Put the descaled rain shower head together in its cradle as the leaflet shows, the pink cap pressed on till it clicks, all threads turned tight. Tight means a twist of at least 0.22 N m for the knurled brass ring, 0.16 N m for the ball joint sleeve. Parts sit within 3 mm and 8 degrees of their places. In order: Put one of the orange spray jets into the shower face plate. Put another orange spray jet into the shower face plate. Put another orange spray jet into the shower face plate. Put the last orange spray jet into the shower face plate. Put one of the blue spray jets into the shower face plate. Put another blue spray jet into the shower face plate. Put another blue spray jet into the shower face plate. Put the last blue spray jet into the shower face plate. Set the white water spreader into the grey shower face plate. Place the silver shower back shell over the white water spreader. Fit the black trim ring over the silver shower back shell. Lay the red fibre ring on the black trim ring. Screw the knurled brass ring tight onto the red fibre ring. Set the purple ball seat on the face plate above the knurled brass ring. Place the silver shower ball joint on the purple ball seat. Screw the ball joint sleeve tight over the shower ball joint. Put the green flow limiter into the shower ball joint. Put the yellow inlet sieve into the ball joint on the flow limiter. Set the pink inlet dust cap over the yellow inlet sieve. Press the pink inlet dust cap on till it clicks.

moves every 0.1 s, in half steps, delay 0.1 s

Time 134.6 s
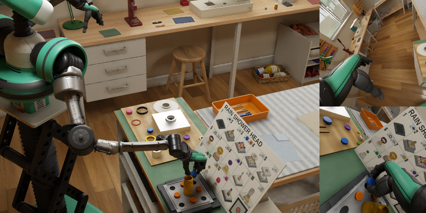C533 R539779550507599493572500569023t515526624i523563625m506565625r490542558l478541553e437721530 L421694719500600500440500420096t515512623i521394624m504394625r487393622l472396602e335688723

hold
hold
hold
R500500500
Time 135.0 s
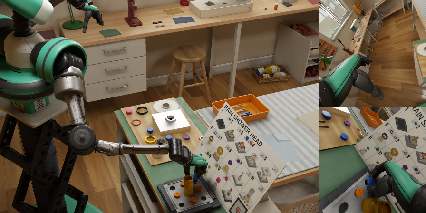C533 R539781549507599492572500569023t515526624i523563625m506565625r490542558l479541552e437721530 L421695719500600500440500420096t515512623i521394624m504394625r487393622l472396602e335688723

hold
R500502500500500498500
R498504502498500496500
R498508502496500494500
R498510502
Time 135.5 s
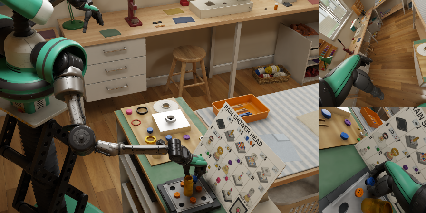C533 R539781549510599491572499569023t515526624i523563625m506565625r490542558l479541552e436722530 L421695719500600500440500420096t515512623i521394624m504394625r487393622l472396602e335688723

R498514502498500496500
R500512500
R500508500
hold
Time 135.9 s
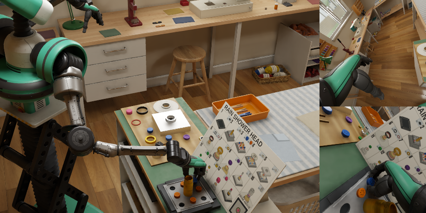C533 R539784549511599490572499569023t515526624i523563625m506565625r490542558l479541552e436723531 L421695719500600500440500420096t515512623i521394624m504394625r487393622l472396602e335688723

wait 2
Rt500503499i500498499m500498499
Rt500501500i500499500m500499500
Rt500499500i500501500m500501500
Rt500499500i500502500m500502500
